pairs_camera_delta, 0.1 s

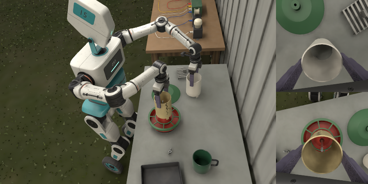R 150 45 1406, 14 69 71, 45 -68 57, 104. L 392 -89 1617, 14 68 72, 42 -69 58, 104. Base. Camera 2049, -14 -69 -71

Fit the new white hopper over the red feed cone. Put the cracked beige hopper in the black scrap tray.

R: position x=-8 y=-38 z=-39 rotation rx=+0.0 ry=-0.1 rz=+0.1 grip=-5 | L: position x=-6 y=-16 z=-21 rotation rx=-0.1 ry=+0.1 rz=+0.0 grip=-5 | base forward=+0 left=+0 turn_left=+0.0
